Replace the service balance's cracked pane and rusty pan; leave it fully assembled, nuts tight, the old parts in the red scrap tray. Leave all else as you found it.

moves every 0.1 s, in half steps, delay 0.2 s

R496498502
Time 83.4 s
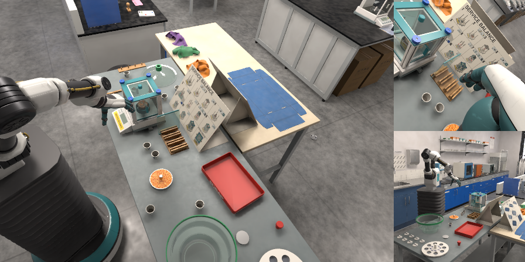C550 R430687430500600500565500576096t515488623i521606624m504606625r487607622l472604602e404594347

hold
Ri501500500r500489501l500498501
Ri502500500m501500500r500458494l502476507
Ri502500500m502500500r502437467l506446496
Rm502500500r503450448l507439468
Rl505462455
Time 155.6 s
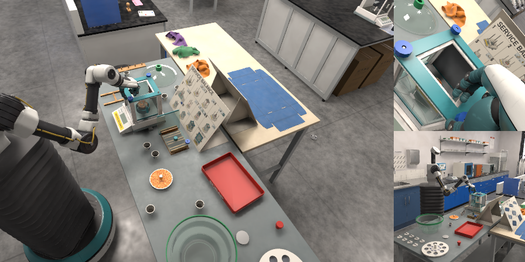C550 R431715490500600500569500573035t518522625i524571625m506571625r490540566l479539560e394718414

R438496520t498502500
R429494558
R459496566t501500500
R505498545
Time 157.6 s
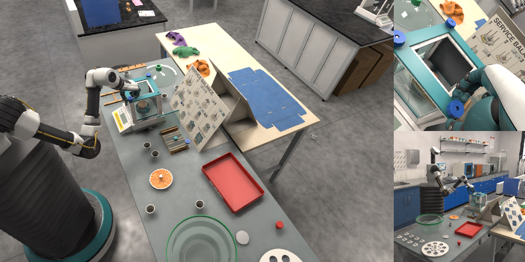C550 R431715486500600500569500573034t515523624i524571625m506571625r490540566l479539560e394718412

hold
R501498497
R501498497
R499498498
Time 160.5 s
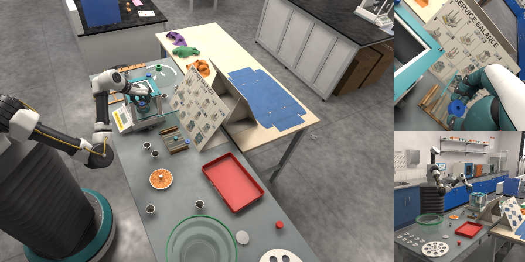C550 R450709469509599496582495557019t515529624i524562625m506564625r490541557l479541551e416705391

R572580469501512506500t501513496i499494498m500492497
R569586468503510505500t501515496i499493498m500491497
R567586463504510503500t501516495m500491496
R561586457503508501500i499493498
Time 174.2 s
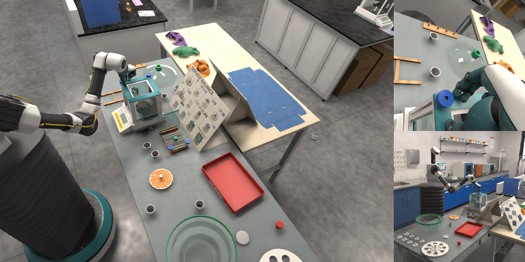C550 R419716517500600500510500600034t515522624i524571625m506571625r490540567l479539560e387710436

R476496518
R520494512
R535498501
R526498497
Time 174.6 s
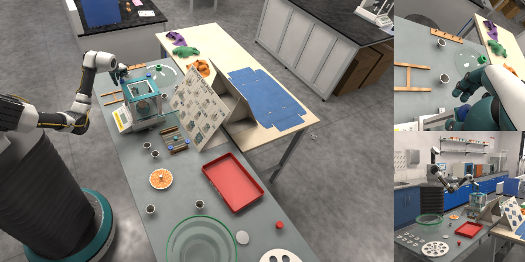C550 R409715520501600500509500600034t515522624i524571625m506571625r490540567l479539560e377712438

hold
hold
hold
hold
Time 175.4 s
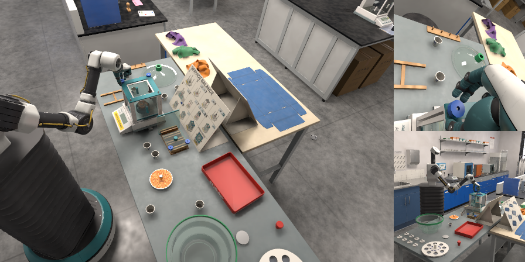C550 R414716520500600500509500600034t515522624i524571625m506571625r490540567l479539560e382711438

hold
hold
R473496501
R453496506
R458496514
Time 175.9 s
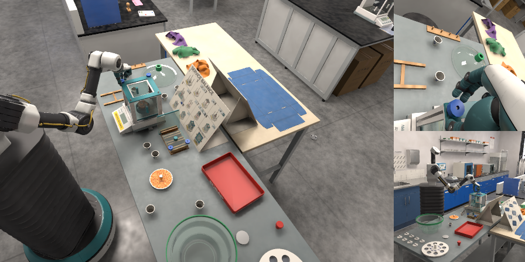C550 R414716520500600500509500600034t515522624i524571625m506571625r490540567l479539560e382711438

R487498518
R543498511
R581496494
R569496468
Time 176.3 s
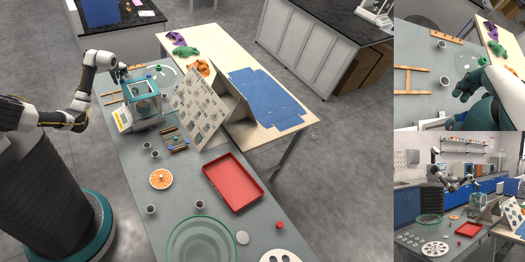C550 R408716523500600500509500600034t515522624i524571625m506571625r490540567l479539560e376711441

R526496456
R455496468
R410496495
R421496527
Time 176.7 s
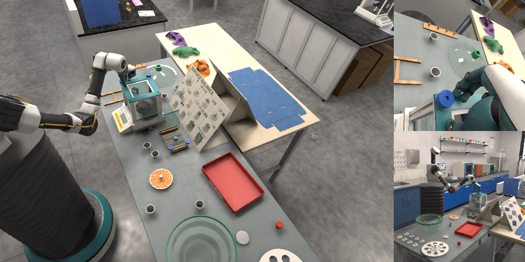C550 R419716517500600500510500600034t515522624i524571625m506571625r490540567l479539560e387710436

R466496542
R539494529
R583498502
R572498469
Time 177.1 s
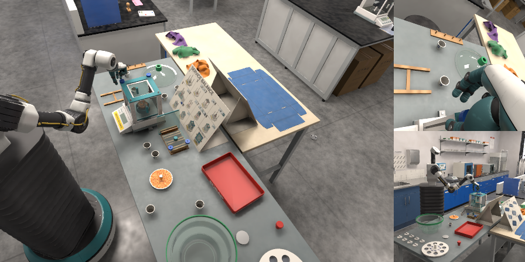C550 R408715522500600500509500600034t515522624i524571625m506571625r490540567l479539560e376711440

R528496455
R455496468
R409494498
R420496528
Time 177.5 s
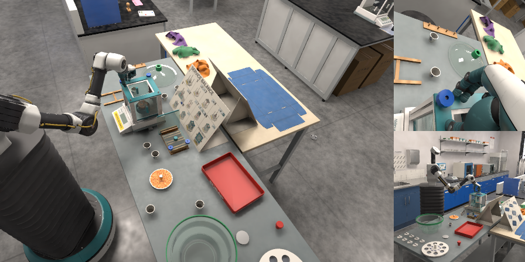C550 R419716517500600500510500600034t515522624i524571625m506571625r490540567l479539560e387710436

R466496542
R539496529
R585498501
R574498468
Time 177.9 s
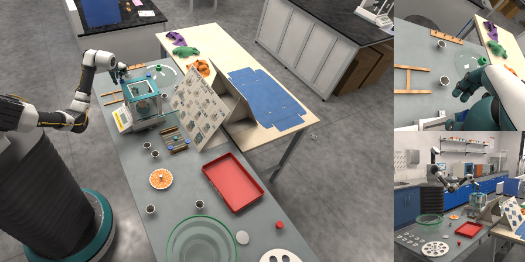C550 R408715522500600500509500600034t515522624i524571625m506571625r490540567l479539560e376711440

R526496456
R453498469
R409494496
R420496528
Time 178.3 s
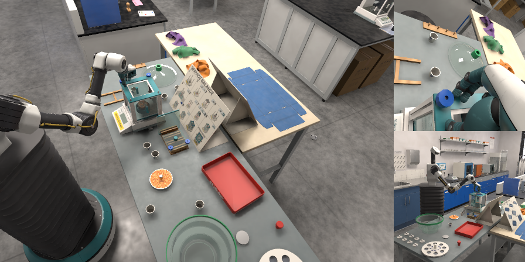C550 R419716517500600500510500600034t515522624i524571625m506571625r490540567l479539560e387710436

R466496542
R541496528
R585498501
R574496468
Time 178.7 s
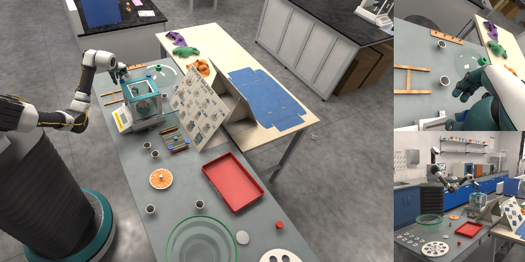C550 R408715522500600500509500600034t515522624i524571625m506571625r490540567l479539560e376711440

R526496456
R453496469
R409496496
R420494528
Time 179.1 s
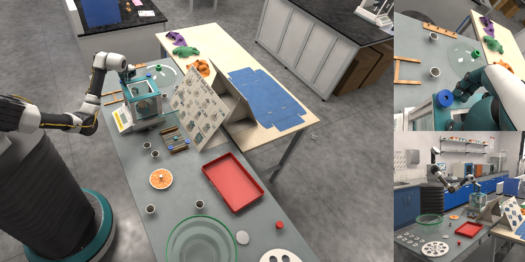C550 R419716517500600500510500600034t515522624i524571625m506571625r490540567l479539560e387710436

R466496542
R539494529
R585498501
R574498468
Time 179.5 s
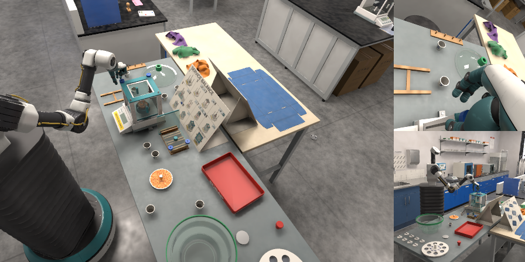C550 R408715523500600500509500600034t515522624i524571625m506571625r490540567l479539560e376711440

R526496456
R453498469
R409494496
R420496528
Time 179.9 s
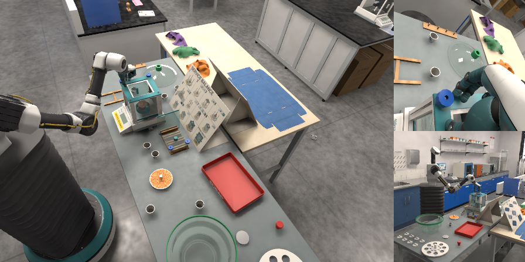C550 R418715517500600500510500600035t515522624i524572626m506571625r490540567l479539560e385711435

R468496541
R542496530
R585498501
R574498468
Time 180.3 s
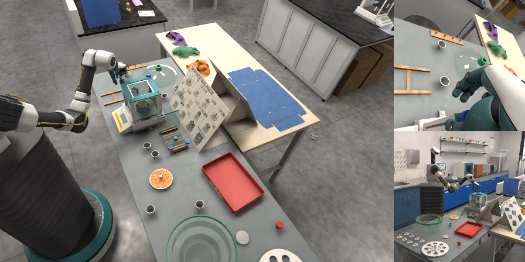C550 R408715522500600500509500600034t515522624i524571625m506571625r490540567l479539560e376711440

R523496455
R451496470
R410494495
R428496515
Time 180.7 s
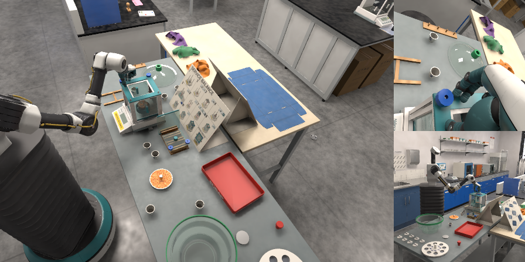C550 R419716517500600500509500600034t515522624i524571625m506571625r490540567l479539560e387710436

R478496519
R523496512
R538498502
R525498495
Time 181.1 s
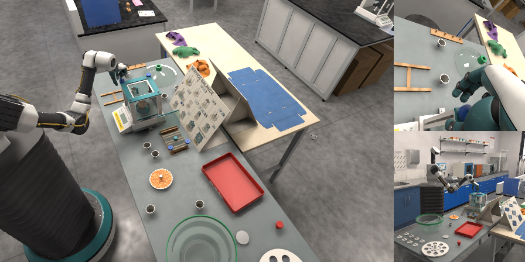C550 R409715520501600500509500600034t515522624i524571625m506571625r490540567l479539560e377712438

hold
hold
hold
R496496500
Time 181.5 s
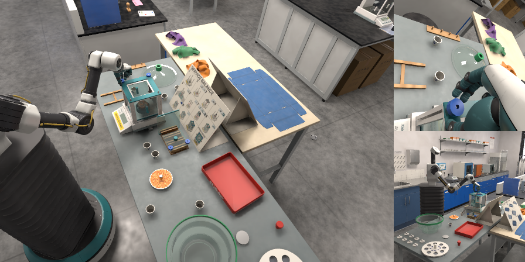C550 R414715520500600500509500600034t515522624i524571625m506571625r490540567l479539560e382711438

hold
R499494498
hold
Rt500505500i500495500m500496500
